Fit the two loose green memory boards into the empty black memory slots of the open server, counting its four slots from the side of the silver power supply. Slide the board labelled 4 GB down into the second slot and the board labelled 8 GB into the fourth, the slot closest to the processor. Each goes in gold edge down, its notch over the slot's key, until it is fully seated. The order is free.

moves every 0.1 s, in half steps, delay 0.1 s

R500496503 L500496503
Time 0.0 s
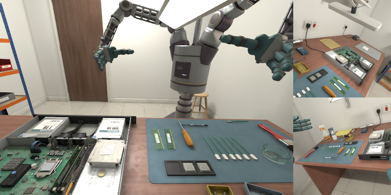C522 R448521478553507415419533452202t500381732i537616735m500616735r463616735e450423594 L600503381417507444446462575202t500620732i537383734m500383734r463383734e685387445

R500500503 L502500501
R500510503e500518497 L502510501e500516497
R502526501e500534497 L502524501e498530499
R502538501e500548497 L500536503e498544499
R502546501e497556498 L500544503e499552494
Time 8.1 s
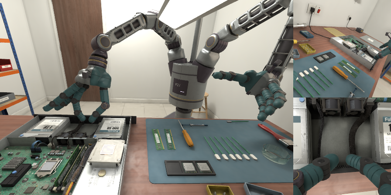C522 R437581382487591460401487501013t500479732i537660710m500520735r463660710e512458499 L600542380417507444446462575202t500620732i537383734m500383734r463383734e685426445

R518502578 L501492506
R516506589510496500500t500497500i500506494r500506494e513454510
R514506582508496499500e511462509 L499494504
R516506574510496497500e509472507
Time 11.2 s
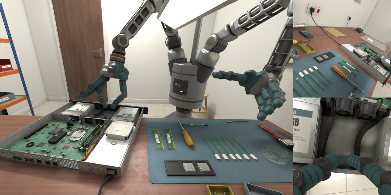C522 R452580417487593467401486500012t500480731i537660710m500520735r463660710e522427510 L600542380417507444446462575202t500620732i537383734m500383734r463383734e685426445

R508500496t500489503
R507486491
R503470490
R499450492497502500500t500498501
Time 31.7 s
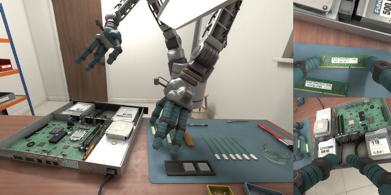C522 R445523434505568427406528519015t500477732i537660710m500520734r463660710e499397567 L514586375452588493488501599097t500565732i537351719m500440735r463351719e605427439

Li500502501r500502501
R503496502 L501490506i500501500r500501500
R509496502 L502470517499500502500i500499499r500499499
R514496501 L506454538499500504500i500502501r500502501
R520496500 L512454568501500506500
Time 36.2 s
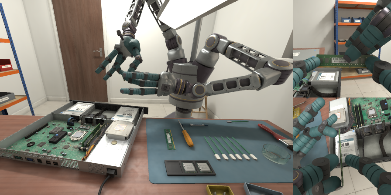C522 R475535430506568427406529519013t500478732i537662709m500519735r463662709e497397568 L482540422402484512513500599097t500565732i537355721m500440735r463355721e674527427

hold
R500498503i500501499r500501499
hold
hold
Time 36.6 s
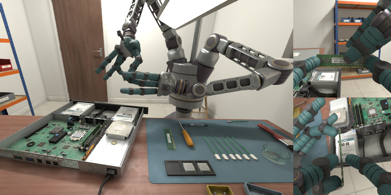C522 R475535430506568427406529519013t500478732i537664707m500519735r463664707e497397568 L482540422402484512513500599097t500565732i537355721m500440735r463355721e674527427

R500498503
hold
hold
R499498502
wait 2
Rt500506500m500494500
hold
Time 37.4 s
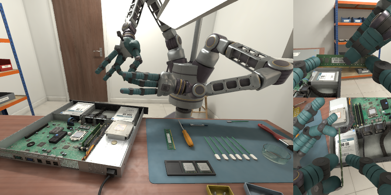C522 R474536429506568427406529519013t500478732i537664707m500519735r463664707e497398568 L482540422402484512513500599097t500565732i537355721m500440735r463355721e674527427

Rt500506500m500494500
Rt500506499m500494499
Rt500503498i500499501m500496498r500499501
Rt500508496i500494505m500488494r500494506
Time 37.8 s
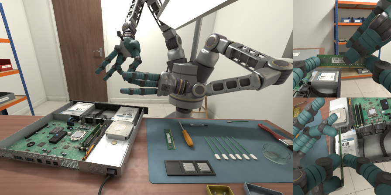C522 R475536429506568427406529519000t500484732i537664707m500513735r463664707e497398568 L482540422402484512513500599097t500565732i537355721m500440735r463355721e674527427

Rt500513494i500490508m500480491r500490508
Rt500516493i500490508m500477489r500490508
Ri500490508m500478490r500490508
Ri500490507r500490507
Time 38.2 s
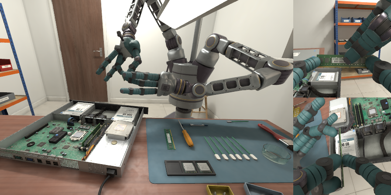C522 R475536429506568427406529519000t500485731i537654715m500511734r463654715e497398568 L482540422402484513513500599097t500565732i537355721m500440735r463355721e674527427

Ri500489507r500489507
R501494506i500489507r500489507
Ri500489507r500489507
Ri500489506r500489506
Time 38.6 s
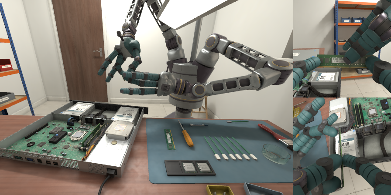C522 R475536429506568427406529519000t500485731i537641723m500511734r463641724e497398568 L482540422402484513513500599097t500566732i537355721m500440735r463355721e674527427

Ri500489506r500489506
Ri500489505r500492504
Ri500492504r500493503
Lt500500499i500495497m500498500r500495497
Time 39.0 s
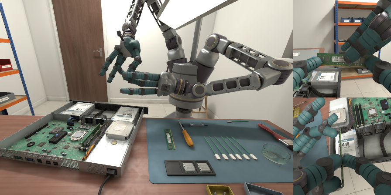C522 R475535429506568427406529519000t500485731i537628730m500511734r463629730e497398568 L482540422402484513513500599095t500566732i537355721m500442735r463355721e674527427

Lt500505500i500487490m500491500r500487490
Rr500498501 Lt500508500i500483486m500486500r500482486
Lt500508500i500486489
hold
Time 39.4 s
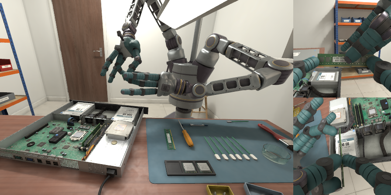C522 R475535430506568427406529519000t500485731i537625732m500511734r463625732e497397568 L482540422402484512513500599110t500571732i537341711m500432735r463340710e674527427

Li500497498
hold
hold
hold
R496496502 L502496504
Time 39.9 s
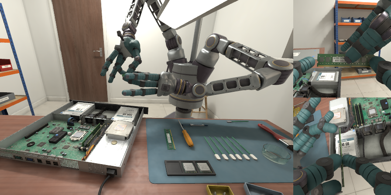C522 R475535430506568427406529519000t500485731i537625732m500511734r463624732e497397568 L482540422402484512513500599117t500574732i537336706m500429735r463336707e674527427

R480498497503500502500 L512492501
R464502487506498505500 L523488500
R464504464513498510500e533508426 L532484498
R471508444519498515500e552510401 L537484498
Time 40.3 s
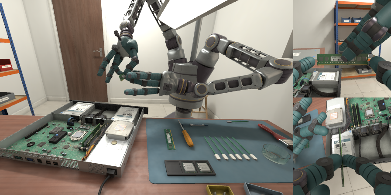C522 R469537426505571430405525519000t500485731i537625732m500511734r463624732e500398561 L486538421402484512512500599117t500574732i537336707m500429735r463336707e678525428

R480508428524498519500e570514382 L541482497
R483508425524498521500e581522375 L540480498
R484508424524498521500e587532373 L538478500
R482514417525500523500e584550370 L539474503
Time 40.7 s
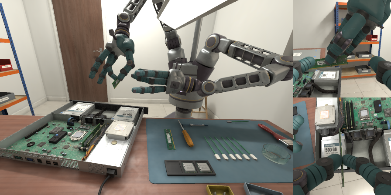C522 R464540412499582443402511519000t500485731i537625732m500511734r463624732e514402538 L494535421402484512512500599117t500574732i537336707m500429735r463336707e686520429

R481520408523500523500e570570372 L542472502
R481528404520498520500e557588379 L542470505
R480536406514498518500 L543470503
R481544408507500513500 L541466507
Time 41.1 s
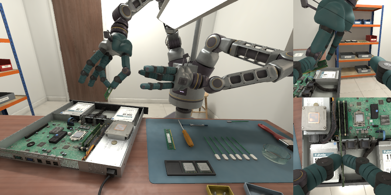C522 R460546393490590458402497517000t500485731i537625732m500511734r463624732e525419514 L503530421402485512512500599117t500574732i537336707m500429735r463336707e694514432

R482548412 L541466507
R482552417 L539466508
R482554420495500503500 L541468507
R485550425 L536470506
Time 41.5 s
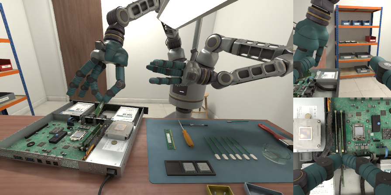C522 R456556378487591460402494517000t500485731i537625732m500511734r463624732e525436503 L511525421402485512512500599117t500574732i537336707m500429735r463336707e700509434

R488542434 L532474505e518466506
R491532450 L523478506e510472503
R494522465 L518482506
R498510480
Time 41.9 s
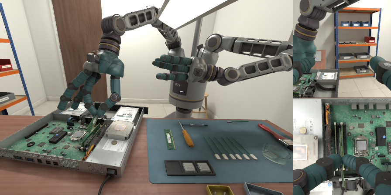C522 R454565364487591460402493518000t500485731i537625732m500511734r463624732e521462494 L517520422402485512512500599117t500574732i537336707m500429735r463336707e707501437

hold
hold
hold
hold
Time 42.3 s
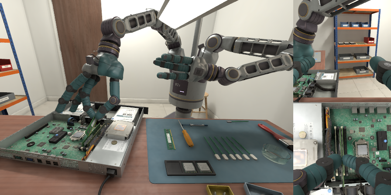C522 R454566363486590459402493518000t500485731i537625732m500511734r463624732e521462494 L517520422402484512513500599117t500574732i537336707m500429735r463336707e707501437

L500496503
hold
L499496504
hold
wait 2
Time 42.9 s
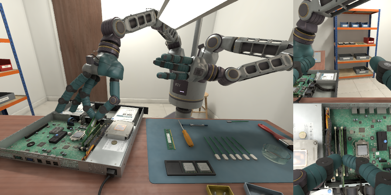C522 R454566363486590458402493518000t500485731i537625732m500511734r463624732e521462494 L517520422402484513513500599117t500574732i537336707m500429735r463336707e706501437

R501506498498500506500
R502516494497498508500
R503522492495498509500 L500496503
R499522494497498508500
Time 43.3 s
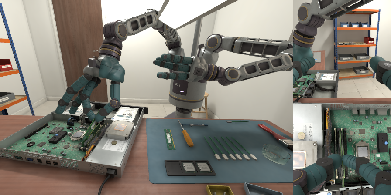C522 R454569362483589457402489517000t500486731i537625732m500511734r463624732e522462493 L517520422402484512513500599117t500574732i537336707m500429735r463336707e706501437

R502520497
R501520498
R500512500499500502500
hold
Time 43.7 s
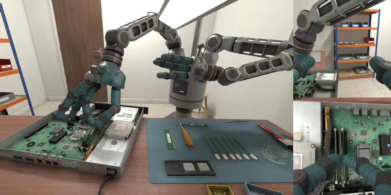C522 R454574360482588456402487516000t500486731i537625732m500511734r463624732e523466492 L517520422402484512513500599117t500574732i537336707m500429735r463336707e706501437

R502494504
hold
R501496506
R498498506
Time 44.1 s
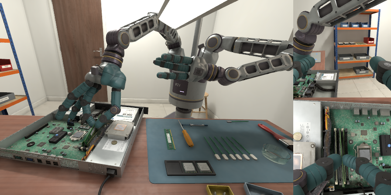C522 R454574361481588456402487516000t500486731i537625732m500511734r463624732e523465493 L517520422402484513513500599117t500574732i537336707m500429735r463336707e706501437

R498498506
R498500506498500499500
R499500504
R499500504
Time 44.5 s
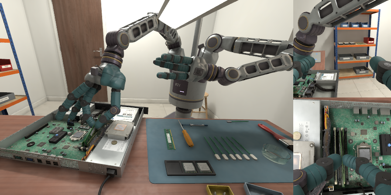C522 R453575361482588456402488516000t500486731i537625732m500511734r463624732e523465493 L517520422402484513513500599117t500574732i537336707m500429735r463336707e706501437

hold
R502496504
R503494502
R505494504
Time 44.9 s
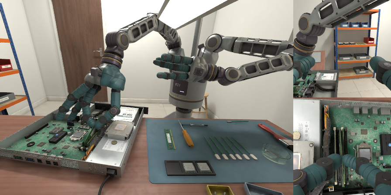C522 R454575361482588455402488516000t500486731i537625732m500511734r463624732e523465493 L517520422402484513513500599117t500574732i537336707m500429735r463336707e706501437

R505496504
R505496504
hold
hold
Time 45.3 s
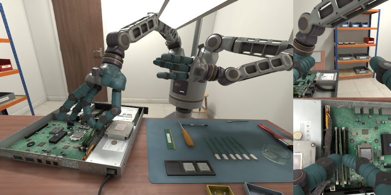C522 R454575361482588455402488516000t500486731i537625732m500511734r463624732e523464493 L517520422402484513513500599117t500574732i537336707m500429735r463336707e706501437

hold
R498498503
hold
R496500505
R499498504
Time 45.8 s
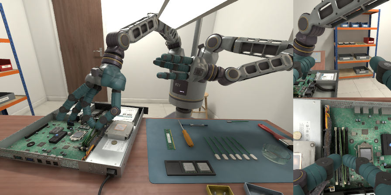C522 R454575361482588456402488516000t500486731i537625732m500511734r463624732e523465493 L517520422402484513513500599117t500574732i537336707m500429735r463336707e706501437

hold
hold
hold
R500492503
R500490503
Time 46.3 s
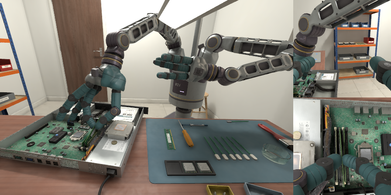C522 R454575361482588455402488516000t500486731i537625732m500511734r463624732e523465493 L517520422402484513513500599117t500574732i537336707m500429735r463336707e706501437

R500486503
R502486504
hold
hold
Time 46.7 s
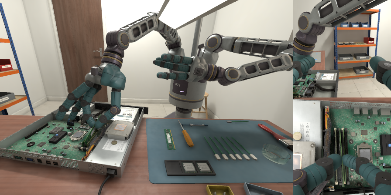C522 R454574361482588455402488516000t500486731i537625732m500511734r463624732e523464493 L517520422402484513513500599117t500574732i537336707m500429735r463336707e706501437

R499496504
hold
hold
R500498503501502498500
R502502501
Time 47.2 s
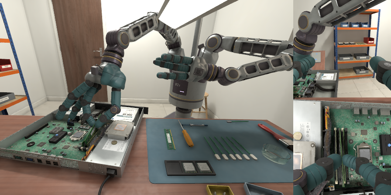C522 R454574361482588456402488517000t500486731i537625732m500511734r463624732e523465493 L517520422402484513513500599117t500574732i537336707m500429735r463336707e706501437

R502504501
R502504504
hold
hold
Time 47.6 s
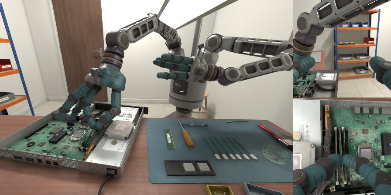C522 R454575361482588456402488517000t500486731i537625732m500511734r463624732e523466492 L517520422402484513513500599117t500574732i537336707m500429735r463336707e706501437

R499496504
R496498505
hold
R496496505
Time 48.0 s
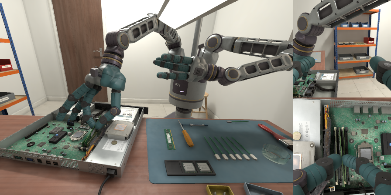C522 R454575361482588456402488517000t500486731i537625732m500511734r463624732e523466492 L517520422402484513513500599117t500574732i537336707m500429735r463336707e706501437

hold
R496496505
hold
hold
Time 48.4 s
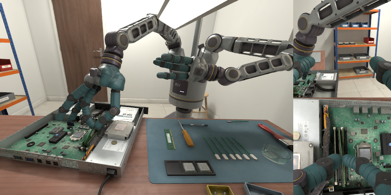C522 R453575361482588456402488517000t500486731i537625732m500511734r463624732e522467493 L517520422402484513513500599117t500574732i537336707m500429735r463336707e706501437

R503496502
hold
R503498502
R502498504
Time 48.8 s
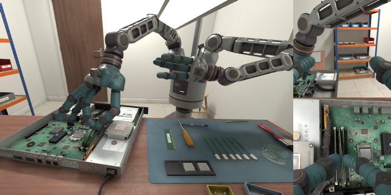C522 R454575361482588456402488517000t500486731i537625732m500511734r463624732e522467493 L517520422402484513513500599117t500574732i537336707m500429735r463336707e706501437

hold
hold
hold
hold
R500498503
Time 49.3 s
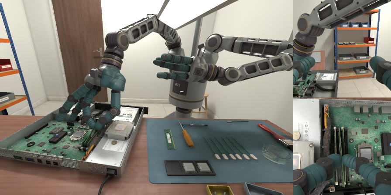C522 R454576361482588456402488517000t500486731i537625732m500511734r463624732e523467492 L517520422402484513513500599117t500574732i537336707m500429735r463336707e706501437

R500498500
R500498500
R501496498500502500500
R500498500
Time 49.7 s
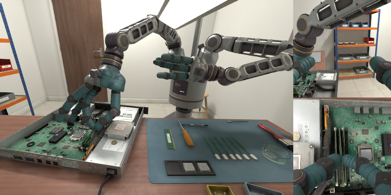C522 R454576360482588456402488517000t500486731i537625732m500511734r463624732e522469492 L517520422402484513513500599117t500574732i537336707m500429735r463336707e706501437

R500498500
R499498502
R500496503
hold
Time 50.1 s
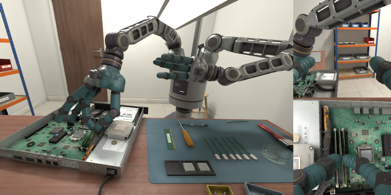C522 R454576359482588457402488518000t500486731i537625732m500511734r463624732e522470492 L517520422402484513513500599117t500574732i537336707m500429735r463336707e706501437

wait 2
Rt500511495m500484493
Rt500504499m500494498
Rt500499500m500501500
Rt500499500m500501500
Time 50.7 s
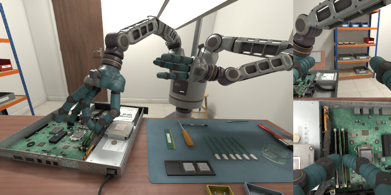C522 R454576359482588457402488518000t500485732i537625732m500512734r463624732e522470492 L517520422402484513513500599117t500574732i537336707m500429735r463336707e706501437

Rt500498500m500501500
Rt500498499m500502499
Rt500495500i500507497m500505500r500507497
Rt500495500i500521488m500505500r500522488
Ri500526485r500530482
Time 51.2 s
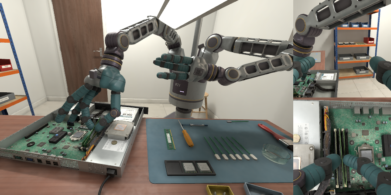C522 R454576359482588457402488518007t500481731i537628730m500516734r463628731e522470492 L517520422402484513513500599117t500574732i537336707m500429735r463336707e706501437

Ri500525484r500528482
Ri500519486r500518486
Ri500513490r500510492
Rr500504496
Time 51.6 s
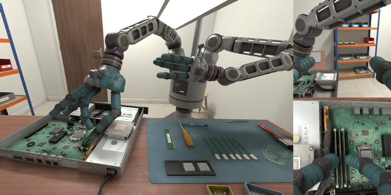C522 R454576359481588457402488518012t500478732i537658712m500519734r463658712e522470492 L517520422402484513513500599117t500574732i537336707m500429735r463336707e706501437

Ri500504497r500506494
Rr500505495
Rr500506494
Rr500506494
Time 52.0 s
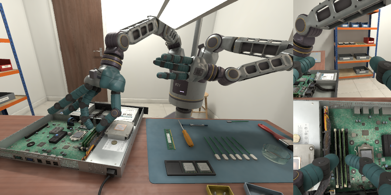C522 R454576359482588457402488518012t500478732i537663708m500519734r463659712e522470492 L517520422402484513513500599117t500574732i537336707m500429735r463336707e706501437

R499492504t500499500m500502500r500506494
R494476511
R486460517502500497500m500501500
R476470527505500494500r500506494
R468494534507500491500
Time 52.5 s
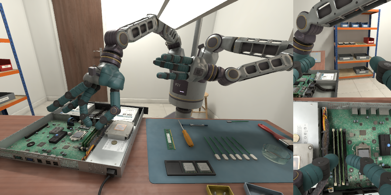C522 R452573360482588457402489518014t500478732i537663708m500520734r463658712e522467493 L517520422402484513513500599117t500574732i537336707m500429735r463336707e706501437

R478508528
R492502514502498497500r500507494
R505494504r500507494
hold
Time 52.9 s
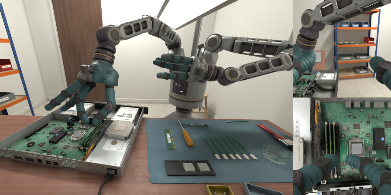C522 R448573365486591460402492517014t500477732i537663708m500520734r463658712e516471494 L517520422402484512513500599117t500574732i537336707m500429735r463336707e707501437

Rr500503497
hold
R501496506
R502500507r500503497
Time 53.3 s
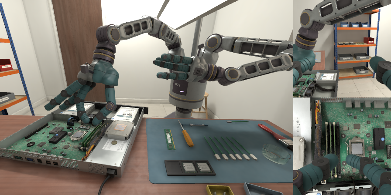C522 R448573365486591461402492517014t500477732i537663708m500520734r463662709e516472494 L517520422402484513513500599117t500574732i537336707m500429735r463336707e706501437

R501508508497502500500r500505496
R501514511
R501512508r500503497
R499510507
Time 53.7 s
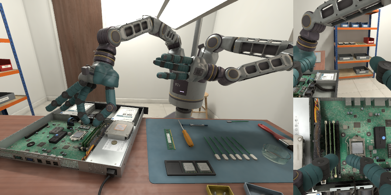C522 R448575365486590459402492518014t500478731i537663708m500520734r463664707e517469494 L517520422402484513513500599117t500574732i537336707m500429735r463336707e706501437

R501516506t500499501
R499520507
R499524507t500497502
R498530509
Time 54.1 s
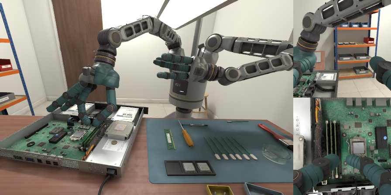C522 R449575365486590459402493518012t500480730i537663708m500520734r463665706e516470494 L518519422402484513513500599117t500574732i537336707m500429735r463336707e706501437

R498536509t500495503
R497538508t500494503
R497542508t500492504
R497546508
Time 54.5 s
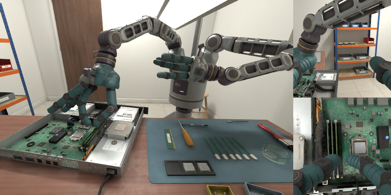C522 R449576365487590458402494518010t500482730i537663708m500520734r463665706e516470495 L518519422402484513513500599117t500574732i537336707m500429735r463336707e706501437

R497552508t500490505
R495556509t500488505
R495562509t500487506
R495564509t500485507
